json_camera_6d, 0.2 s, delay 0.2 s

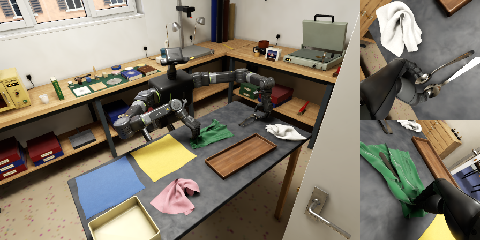R 87 89 1286, 7 84 54, 91 17 -38, 0, tips 13 46 124, 22 51 126, 4 47 125, -13 47 122, -28 49 109. L 528 -40 1439, -25 49 84, -54 -79 30, 40, tips 15 -19 124, 24 -73 126, 6 -74 126, -10 -40 66, -21 -39 60. Base. Camera 823, -8 -84 -54
{"right": {"position": [0.087, 0.089, 1.286], "rotation": [0.407, -0.522, 0.750, 0.911, 0.168, -0.377], "gripper": 0.000, "thumb": [0.013, 0.046, 0.124], "index": [0.022, 0.051, 0.126], "middle": [0.004, 0.047, 0.125], "ring": [-0.013, 0.047, 0.122], "little": [-0.028, 0.049, 0.109]}, "left": {"position": [0.528, -0.040, 1.439], "rotation": [-0.805, 0.371, -0.462, -0.535, -0.790, 0.298], "gripper": 0.040, "thumb": [0.015, -0.019, 0.124], "index": [0.024, -0.073, 0.126], "middle": [0.006, -0.074, 0.126], "ring": [-0.010, -0.040, 0.066], "little": [-0.021, -0.039, 0.060]}, "base": [0.000, 0.000, 0.000]}

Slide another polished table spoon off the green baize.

{"right": {"position": [0.087, 0.089, 1.285], "rotation": [0.407, -0.522, 0.749, 0.911, 0.167, -0.378], "gripper": 0.000, "thumb": [0.020, 0.082, 0.106], "index": [0.018, 0.028, 0.115], "middle": [0.005, 0.037, 0.120], "ring": [-0.013, 0.047, 0.122], "little": [-0.028, 0.049, 0.109]}, "left": {"position": [0.513, -0.054, 1.424], "rotation": [-0.803, 0.371, -0.466, -0.559, -0.741, 0.373], "gripper": 0.037, "thumb": [0.015, -0.020, 0.124], "index": [0.024, -0.072, 0.126], "middle": [0.006, -0.072, 0.125], "ring": [-0.010, -0.040, 0.065], "little": [-0.021, -0.039, 0.060]}, "base": [0.000, 0.000, 0.000]}
